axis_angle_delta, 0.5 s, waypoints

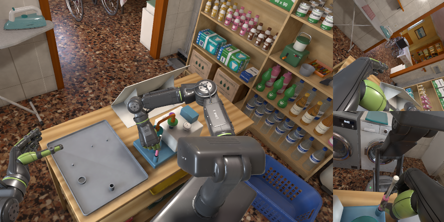R 355 -237 151, -21 -32 -92, -85 53 1, 1, tips 16 36 124, 16 59 125, 6 45 63, -10 42 56, -22 42 51. L 483 162 432, 7 -100 0, -97 -7 25, 96, tips 15 12 123, 21 -106 124, 4 -106 125, -13 -107 122, -28 -104 102. Base. Camera -7 330 1060, 38 -60 -71, -75 -65 15

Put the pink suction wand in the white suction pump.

right position: 0.0 0.0 -0.9; rotation: 0.00 -1.00 0.03 0.3; gripper: 0.0; thumb: 0.2 1.7 -0.6; index: 0.2 -1.6 -0.6; middle: 0.0 0.0 0.0; ring: 0.0 0.0 0.0; little: 0.1 0.0 0.0
base: 0.0 0.0 0.0
